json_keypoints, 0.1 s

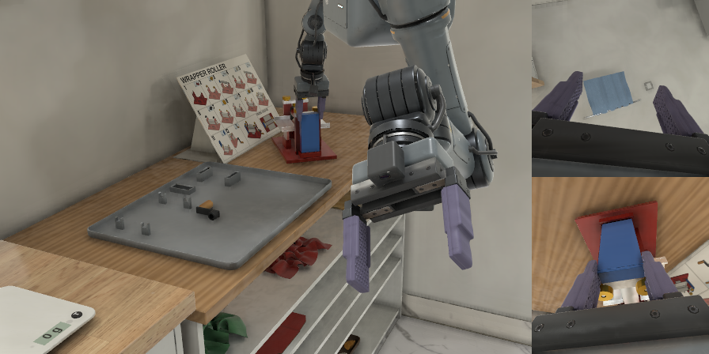R 42 -613 997, 2 -28 -96, 100 8 0, 55. L 161 702 1208, 19 82 -54, -77 47 44, 94. Base. Camera 331 1212 1499, -8 -93 -35, -99 10 -4
{"right": {"points": [39.3, -579.9, 1111.7, 4.3, -616.3, 996.6, 79.3, -610.4, 996.5]}, "left": {"points": [138.1, 604.0, 1272.7, 117.5, 729.1, 1233.1, 204.9, 675.7, 1183.0]}, "base": [0.0, 0.0, 0.000]}

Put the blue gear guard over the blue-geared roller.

{"right": {"points": [38.8, -580.7, 1105.3, 8.7, -616.9, 990.2, 73.8, -611.9, 990.1]}, "left": {"points": [138.1, 604.1, 1272.6, 117.4, 729.2, 1233.0, 204.8, 675.8, 1182.9]}, "base": [0.0, -0.1, 0.000]}
